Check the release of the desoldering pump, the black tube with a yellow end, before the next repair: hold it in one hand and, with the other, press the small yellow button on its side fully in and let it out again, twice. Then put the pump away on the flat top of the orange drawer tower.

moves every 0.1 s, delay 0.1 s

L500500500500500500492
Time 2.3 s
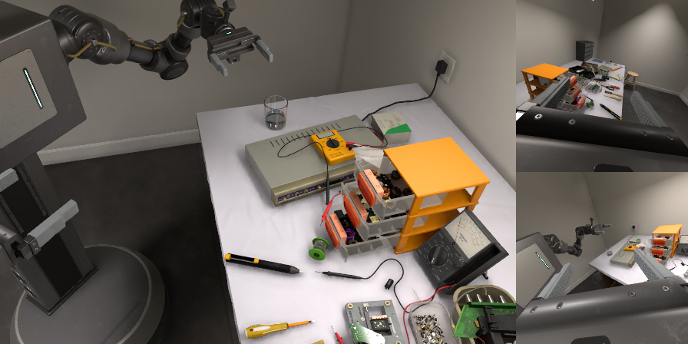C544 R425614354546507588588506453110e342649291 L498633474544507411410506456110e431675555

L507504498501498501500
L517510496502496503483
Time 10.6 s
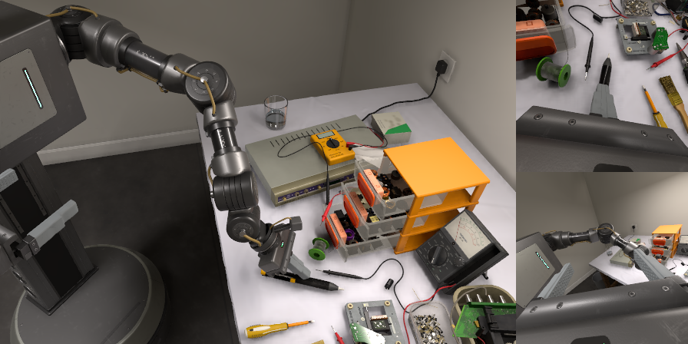C544 R425614354546507588588506453110e342649291 L531720383566573482474500403000e477632446

L491485504
L481481507
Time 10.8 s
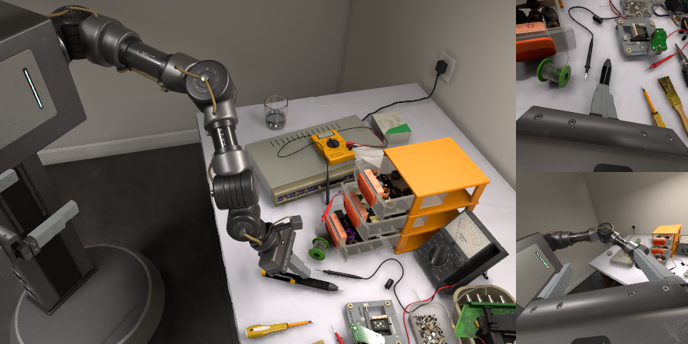C544 R425614354546507588588507453110e342649291 L531719383566573482474500403000e478631446

L470480511
L462482513
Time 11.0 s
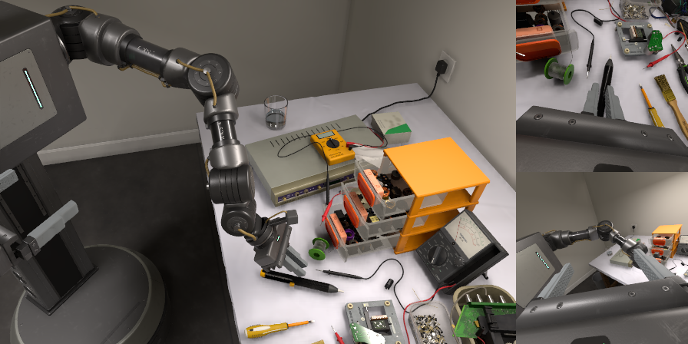C544 R425614354546507588588507453110e342649291 L528715385566573482474500403021e479627448

L465485513
L474489509e502490502
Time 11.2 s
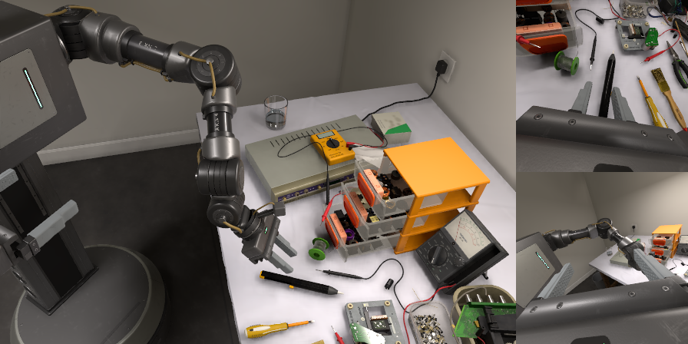C544 R425614354546507588588506453110e342649291 L520711387566573482474500403036e481624451

L486494505e500494499
Le500497498
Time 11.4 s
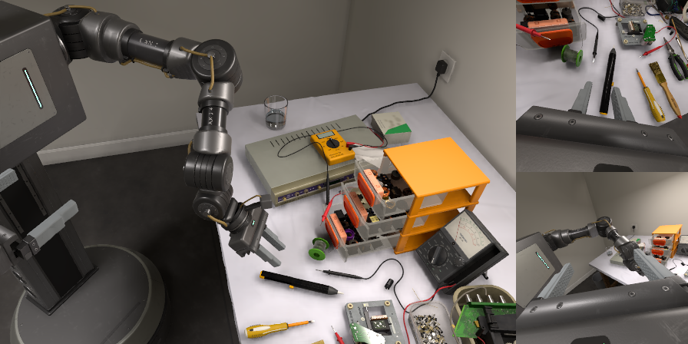C544 R425614354546507588588506453110e342649291 L514709390566573482474500403036e481622452

hold
hold
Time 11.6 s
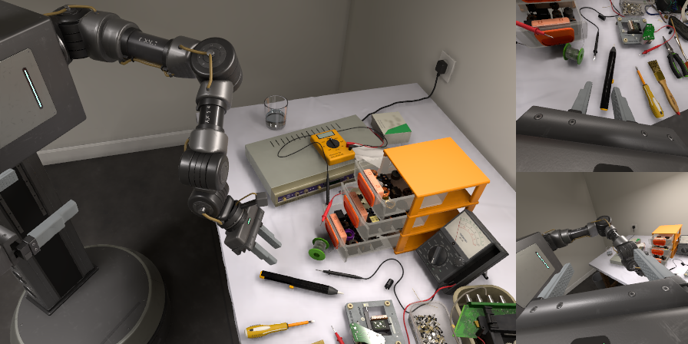C544 R425614354546507588588507453110e342649291 L513708390566573482474500403036e481622452

hold
L507504495503500500464
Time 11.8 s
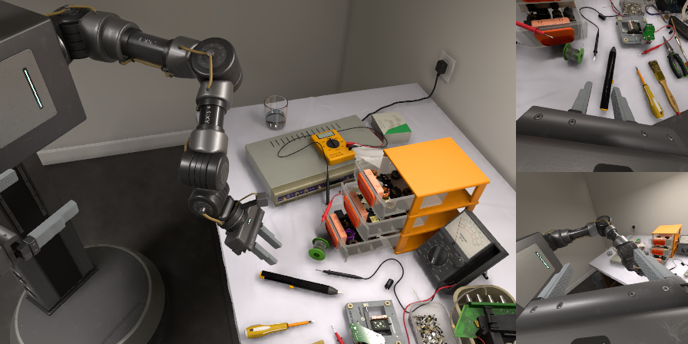C544 R425614354546507588588507453110e342649291 L513708390566573482474500403036e481622451

L514508488506500499500
L521510482509500498500
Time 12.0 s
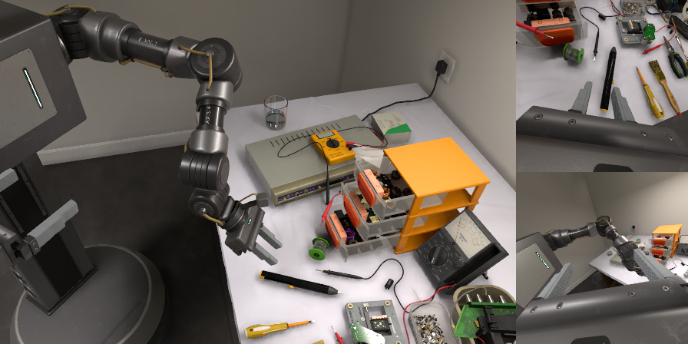C544 R425614354546507588588506453110e342649291 L514708389566573483474501403036e481622450

L524511479510501497500
L525512479511501497500
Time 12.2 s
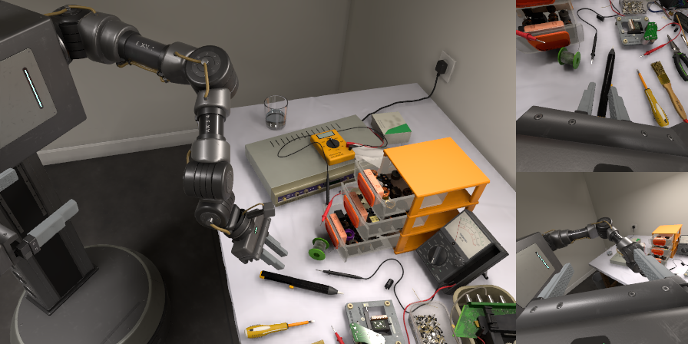C544 R425614354546507588588506453110e342649291 L518711386567573488474508404017e478624445

L524513481511500496500
L518514485510500497500
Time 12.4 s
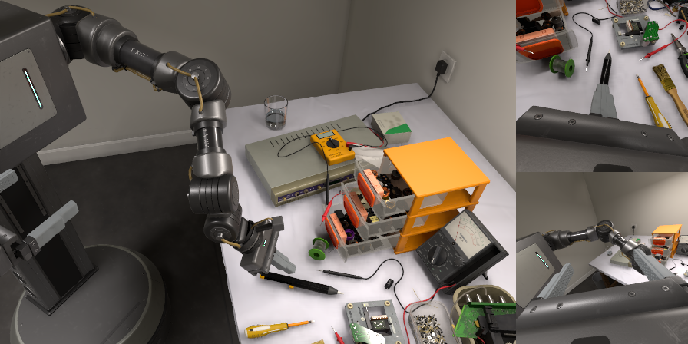C544 R425614354546507588588507453110e342649291 L524713381568573493474516405000e473628437

L511514490508500497500
L506511495506500498500
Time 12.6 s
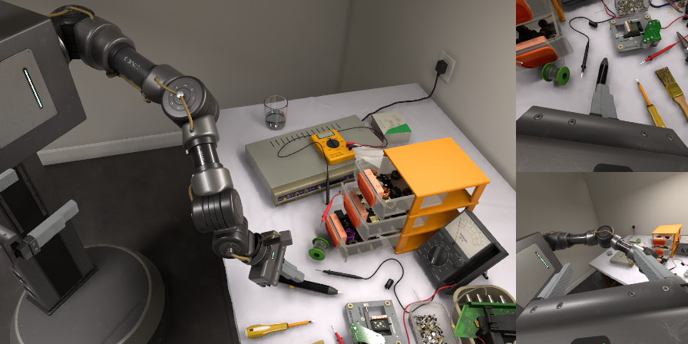C544 R425614354546507588588507453110e342649291 L528716378570571499474523406000e466633429

L502508499
L501507501501500499500
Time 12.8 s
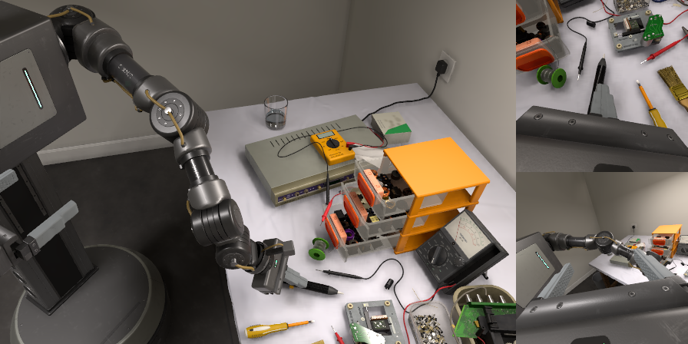C544 R425614354546507588588507453110e342649291 L529719377571570502475528407000e461638425

L501507502
L501505503498500500500
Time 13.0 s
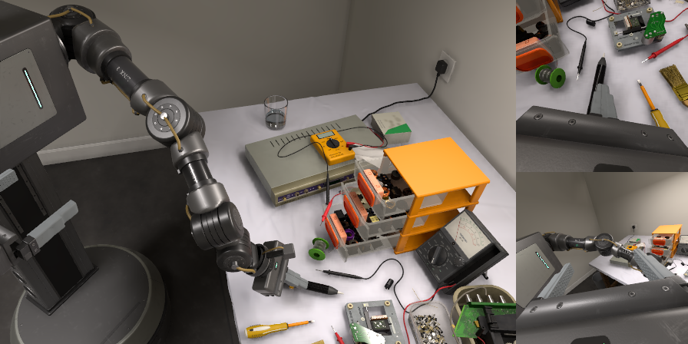C544 R425614354546507588588506453110e342649291 L529720377571570503475529408000e460640424

L502501505495500501500e518494518
L502500508491500503500
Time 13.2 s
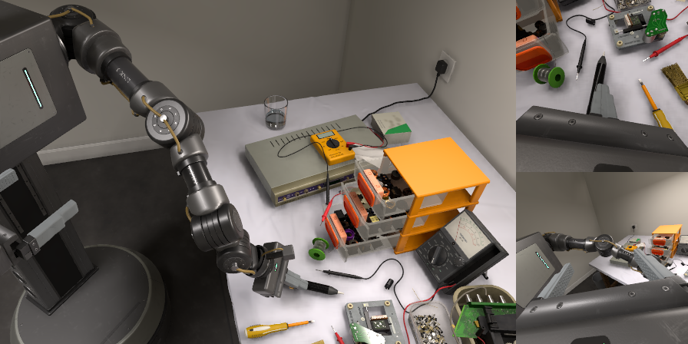C544 R425614354546507588588506453110e342649291 L529721377572570502475528407000e460640425

L503500510488500504500
L504500511486500504500
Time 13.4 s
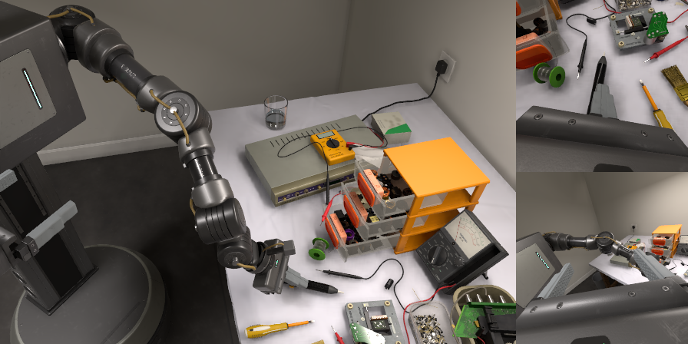C544 R425614354546507588588507453110e342649291 L530721378571571498475523406000e466638430

L503501511486500504500
L503501511486501504500
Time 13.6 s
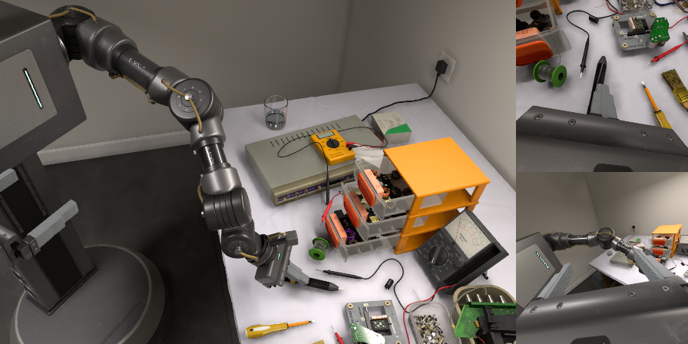C544 R425614354546507588588506453110e342649291 L530720380569572492474513404000e472635437

L503502510487501504500
L503502509489500504500
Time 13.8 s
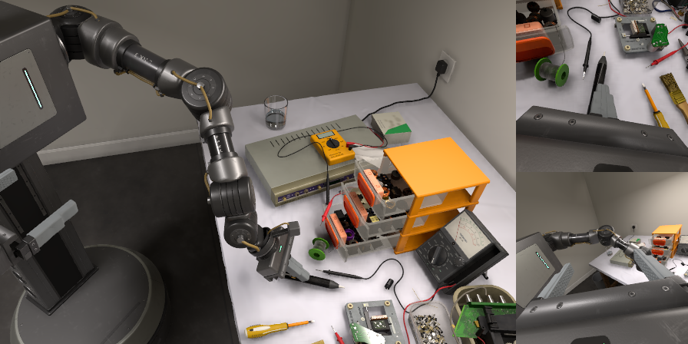C544 R425614354546507588588506453110e342649291 L531720383567572484474503404000e477634445

L502503507491500504500
L501503504
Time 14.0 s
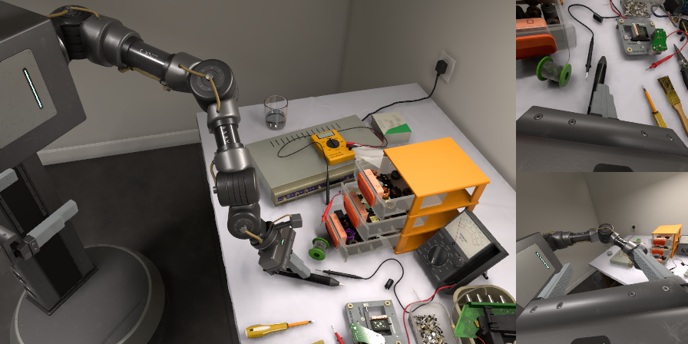C544 R425614354546507588588506453110e342649291 L532720384565572478474495404000e480633451

L500503502
hold
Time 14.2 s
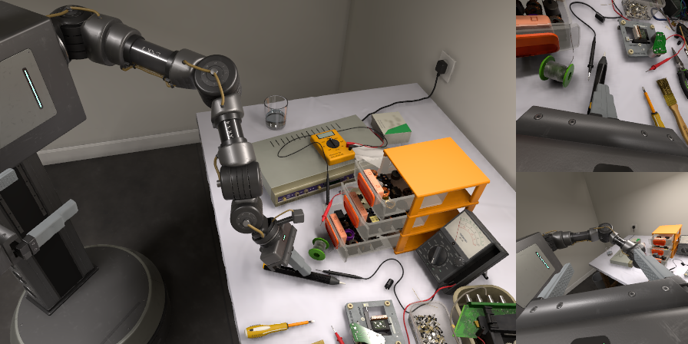C544 R425614354546507588588506453110e342649291 L532720385564573475474490404000e481633454

hold
hold
